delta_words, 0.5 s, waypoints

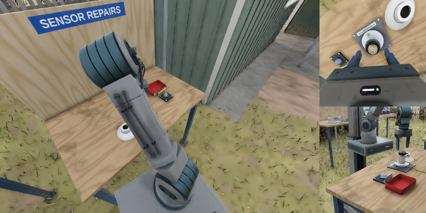R -121 549 558, 0 100 0, -94 0 -34, 70. Base. Camera 695, 0 74 67, 100 0 0

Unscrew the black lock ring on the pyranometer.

R right 1 down 38 cw 1 B500500500
